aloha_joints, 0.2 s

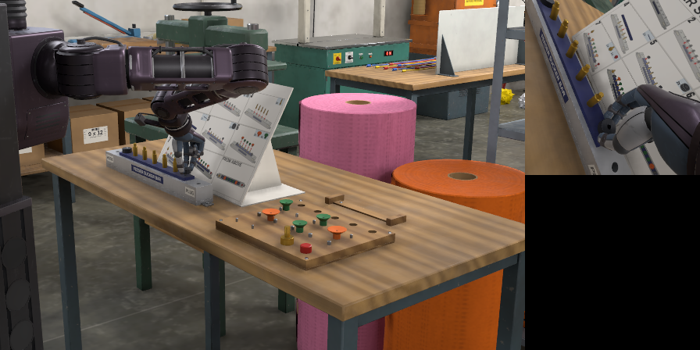R joints 93 55 -118 133 33 -65 88, 428 -145 71, 0 -2 -100, 99 14 0, 20, tips 13 22 104, 20 54 105, 6 55 105, -8 34 48, -18 34 44. Torso joints 640. Base. Camera -1039 -1154 550, 85 46 -27, 48 -88 0
[1.616, 0.964, -2.066, 2.327, 0.570, -1.132, 1.543, 0.25, 0.013, 0.022, 0.104, 0.020, 0.054, 0.105, 0.006, 0.055, 0.105, -0.008, 0.034, 0.048, -0.018, 0.034, 0.044, 0.640, 0.000, 0.000, 0.000]

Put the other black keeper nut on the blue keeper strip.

[1.597, 0.942, -2.055, 2.328, 0.562, -1.193, 1.617, 0.06, 0.013, 0.030, 0.102, 0.020, 0.051, 0.105, 0.005, 0.051, 0.103, -0.008, 0.034, 0.048, -0.018, 0.034, 0.044, 0.641, 0.000, 0.000, 0.000]
